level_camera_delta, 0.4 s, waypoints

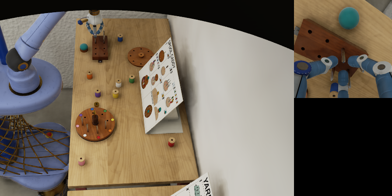R -196 1404 1591, -1 100 0, -9 0 100, 20, tips 0 -18 146, 15 9 146, -15 9 146. Base. Camera 1512, 6 78 63, 100 -7 0

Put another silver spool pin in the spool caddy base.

R500523500500500500492t500504500i496498500m503498500 B500500500
